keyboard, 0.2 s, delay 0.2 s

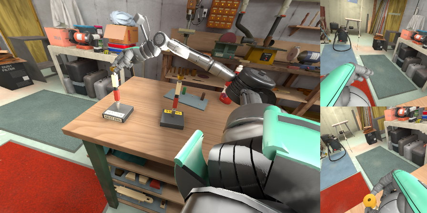R -176 162 504, -64 65 -42, -54 2 84, 11, tips 15 29 124, 17 65 125, 7 43 70, -10 40 62, -21 39 57. L -345 86 112, 10 66 75, 95 15 -27, 96, tips 15 12 123, 21 -106 124, 4 -106 125, -13 -107 122, -28 -104 102. Base. Head -52 30. Camera 1321, 5 56 83, 100 -9 0

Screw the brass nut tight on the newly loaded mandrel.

R> d1 s1 e8 x11 middle 0 0 -1 ring 0 0 -1 little 0 0 -1
